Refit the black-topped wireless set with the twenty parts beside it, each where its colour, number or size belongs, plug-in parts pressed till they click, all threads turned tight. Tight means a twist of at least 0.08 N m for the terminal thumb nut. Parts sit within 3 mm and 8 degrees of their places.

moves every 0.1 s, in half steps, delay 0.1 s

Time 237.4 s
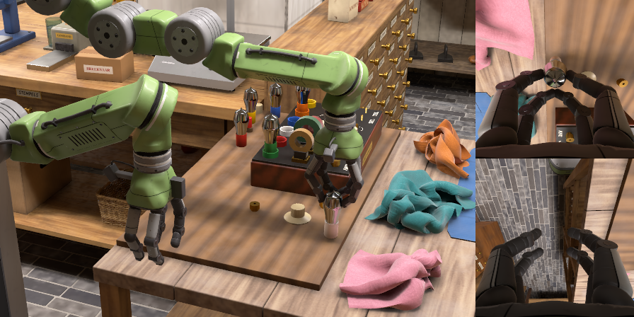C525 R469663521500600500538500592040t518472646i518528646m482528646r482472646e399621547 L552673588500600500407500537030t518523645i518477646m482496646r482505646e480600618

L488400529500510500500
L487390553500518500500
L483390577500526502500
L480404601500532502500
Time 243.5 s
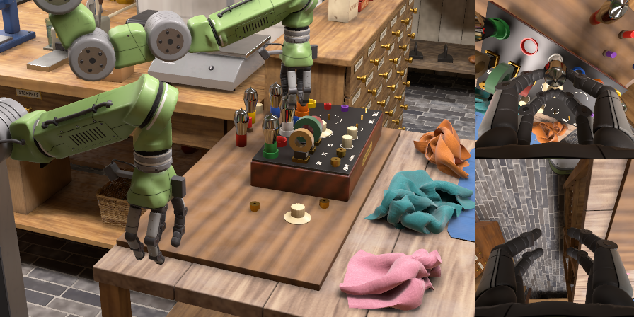C525 R469662522500600500538500592040t518472646i518528646m482528646r482472646e399621547 L537657677501600499485501599033t519525646i518476647m482494647r482507647e463612661

Lt500502499i500499499m500499499r500501499
Lt500502499i500498499m500499499r500501499
Lt500510500i500492500m500488499r500511499
Lt500510501i500492501m500482500r500518500
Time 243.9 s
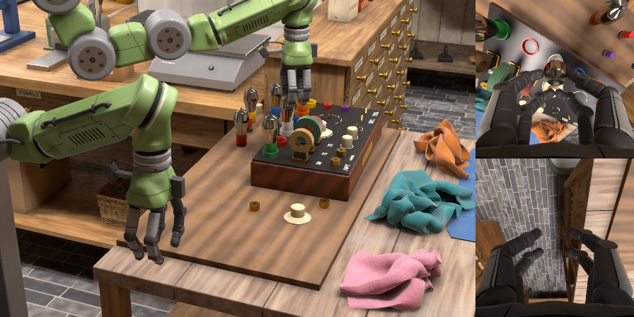C525 R469662522500600500538500592040t518472646i518528646m482528646r482472646e399621547 L537657677501600499485501599039t519529645i518474646m482491646r482510646e463612661

Lt500507502i500494501m500479501r500520501
Lt500501501i500499500
L496488500t500497501i500502500m500492500r500507500
L496468500t500496500i500502500
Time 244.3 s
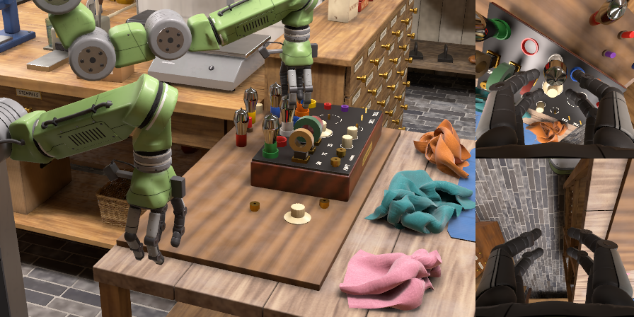C525 R469662522500600500538500592040t518472646i518528646m482528646r482472646e399621547 L537656677501600499485501599050t519535647i518469646m482472647r482529647e463612661

L494452502t500496500
L486450507t500497500
L469458520t500501500i500498500m500497500r500503500
L448470537
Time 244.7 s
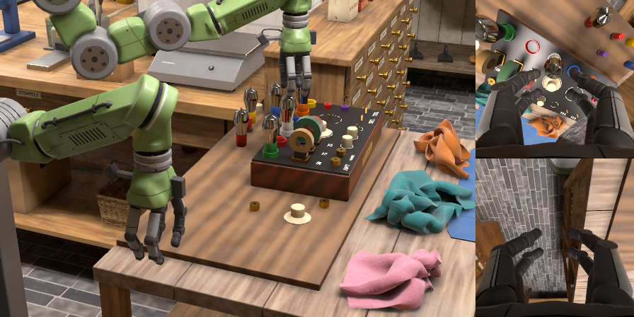C525 R469662522500600500538500592040t518472646i518528646m482528646r482472646e399621547 L536648678501600499485501599045t519531647i518470647m482470647r482530647e463607662

L427488554500500502500
L410504569
L408524569i500499500
L420542559
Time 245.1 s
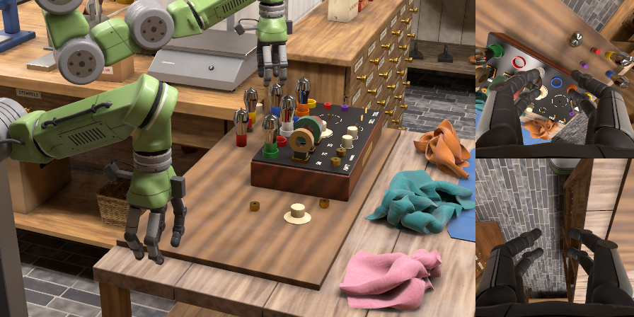C525 R469662522500600500538500592040t518472646i518528646m482528646r482472646e399621547 L518648692501600499485501599049t519533647i518468646m482468647r482532647e449609666

L441558543
L460570528
L477570515
L490556507
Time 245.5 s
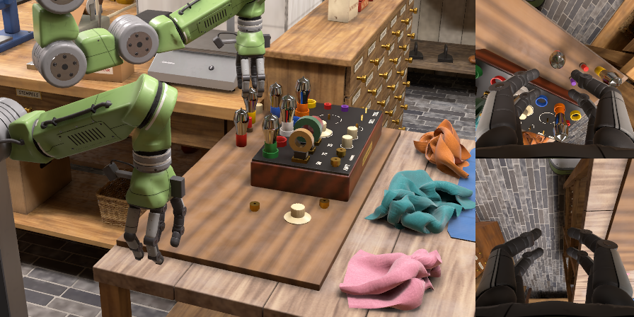C525 R469662522500600500538500592040t518472646i518528646m482528646r482472646e399621547 L509661699500600499486501599049t519533647i518468646m482468647r482532647e442619666

L494532502502500500500
L496512498
L496502498
hold
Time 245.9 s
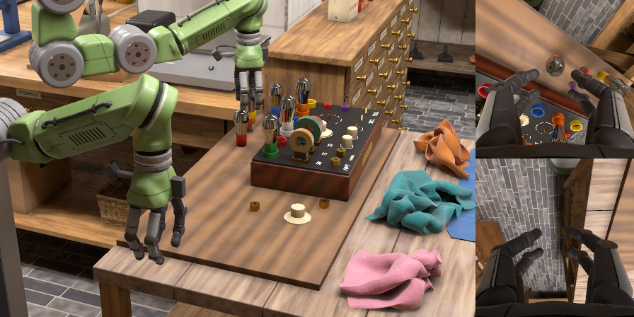C525 R469662522500600500538500592040t518472646i518528646m482528646r482472646e399621547 L509666699500600500486500599049t519533647i518468646m482468647r482532647e442622666

Re502498500 Le504512502
hold
hold
hold
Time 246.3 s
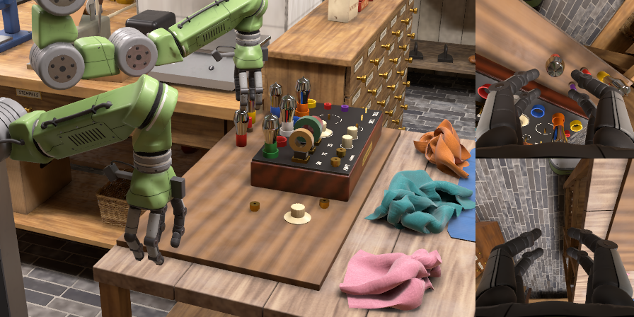C525 R469662522500600500538500592040t518472646i518528646m482528646r482472646e399621547 L509666699500600500486500599049t519533647i518468646m482468647r482532647e442623666

hold
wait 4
L498506500
L498514500
L498524500
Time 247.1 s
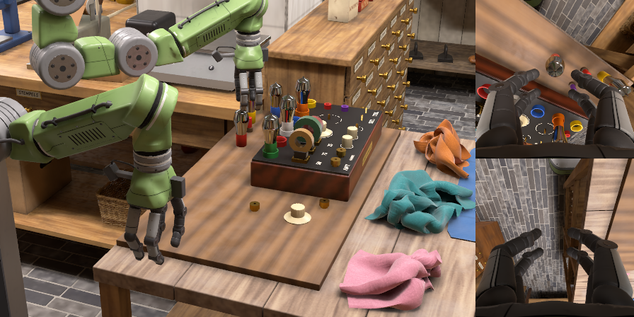C525 R469662522500600500538500592040t518472646i518528646m482528646r482472646e399621547 L509667699500600500486500599049t519533647i518468646m482468647r482532647e442624666

L498530500
L498530500
L498526498
L496520498
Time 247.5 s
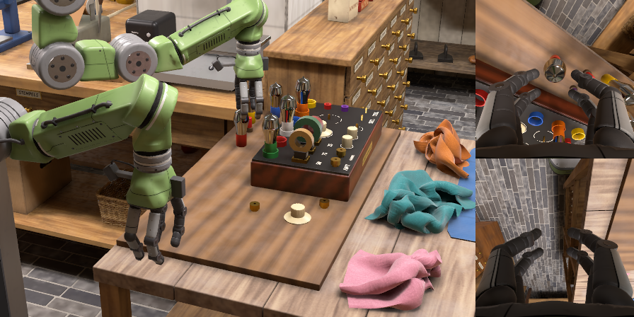C525 R469662522500600500538500592040t518472646i518528646m482528646r482472646e399621547 L509673699500600500486500599049t519533647i518468646m482468647r482532647e442628666

L498512498t500497500i500503500m500503500r500497500
L498504500t500495500i500505500m500505500r500495500
Lt500495500m500505500r500495500
Lt500495500i500505500m500505500r500495500
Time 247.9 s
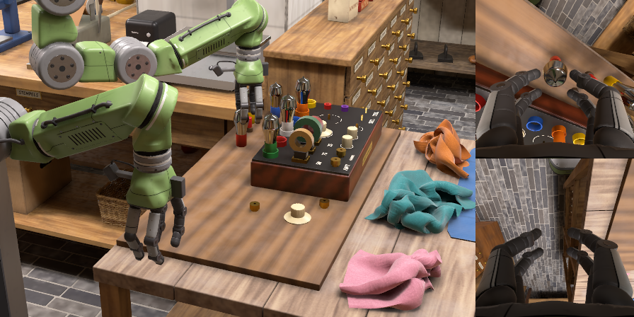C525 R469662522500600500538500592040t518472646i518528646m482528646r482472646e399621547 L509675699500600500486500599041t519529647i518471646m482472647r482528647e441629666

Lt500495500i500505500m500505500r500495500
Lt500495500i500505500m500505500r500495500
Lt500499500i500500501m500505500r500495500
Li500499500m500505500r500495500
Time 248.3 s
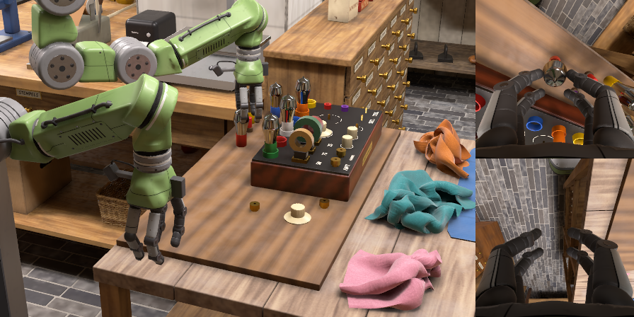C525 R469662522500600500538500592040t518472646i518528646m482528646r482472646e399621547 L509675699500600500486500599035t519525647i518474647m482477647r482523647e441629666

Lm500505500r500495500
Lm500505500r500495500
Li500501500m500505500r500495500
Lm500505500r500495500
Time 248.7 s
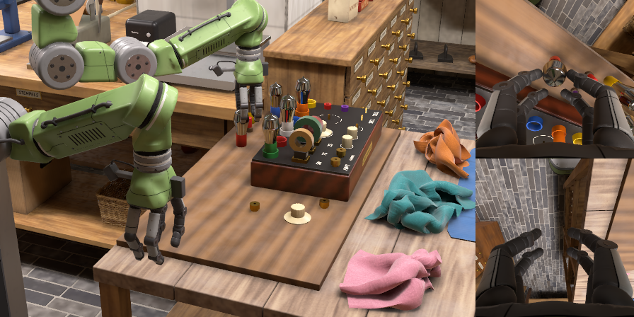C525 R469662522500600500538500592040t518472646i518528646m482528646r482472646e399621547 L509675699500600500486500599037t519525647i518473647m482482647r482518647e441629666

Lm500505500r500495500
Lm500505500r500495500
Lm500505500r500495500
Lm500505500r500495500
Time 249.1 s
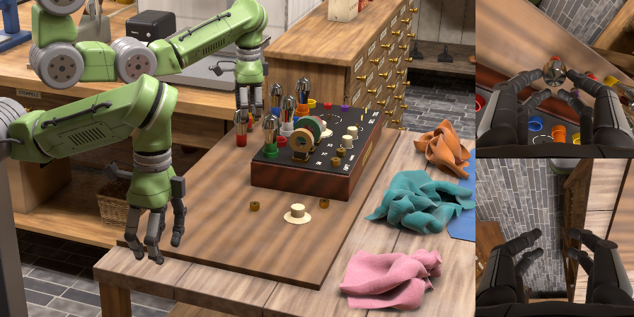C525 R469662522500600500538500592040t518472646i518528646m482528646r482472646e399621547 L509675699500600500486500599036t519526647i518473647m482488647r482512647e441629666

Lm500505500r500495500
Lm500505500r500495500
Lt500492498i500512497m500510496r500490496
Lt500476491i500534486m500529481r500471481
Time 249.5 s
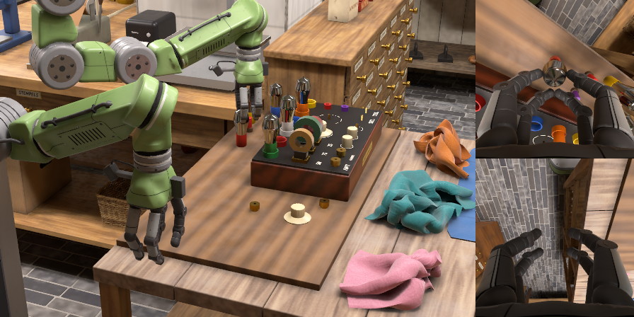C525 R469662522500600500538500592040t518472646i518528646m482528646r482472646e399621547 L509675699500600500486500599035t519525647i518474647m482494647r482507647e441629666

Lt500463480i500550469m500543462r500457462
Lt500460476i500553463m500546456r500454456
L496494500t500460476i500553462m500546457r500454457
L496478498
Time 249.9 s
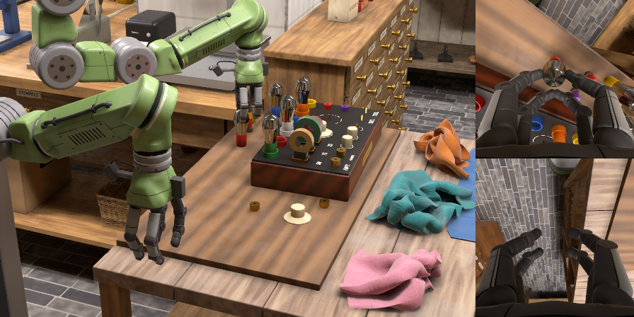C525 R469662522500600500538500592040t518472646i518528646m482528646r482472646e399621547 L509675699500600500486500599030t519521645i518476646m482496645r482504645e441629666

L500458496500496500500t500462478i500554462
L507434484500486500500
L516416469500474500500
L527410446500454500500
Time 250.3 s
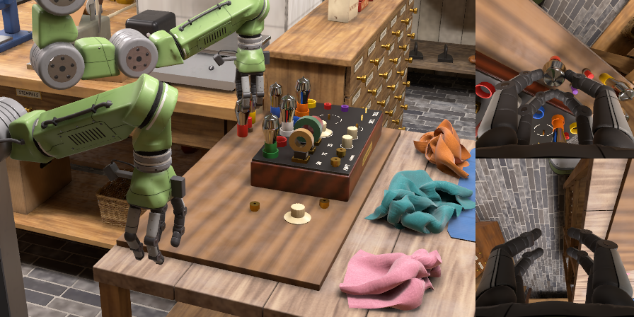C525 R469662522500600500538500592040t518472646i518528646m482528646r482472646e399621547 L510666697500600500479500598030t519522645i518476646m482496645r482504645e442624666

L539416424500434500500e529436478
L549428409500420500500e540450474
Re504506498 L552442405500416500500e542462472
Re504512498 L547462411498420500500e538466472
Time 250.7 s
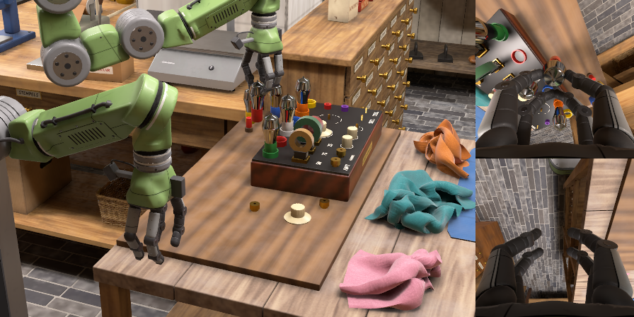C525 R469662521500600500538500592040t518472646i518528646m482528646r482472646e399621547 L521648679500600501431499572030t519522645i518476646m482496645r482504645e450610660

L541478424498432500500e533480476
L529500444498448498500e527496482
L518518461500464498500
L507528480500480498500
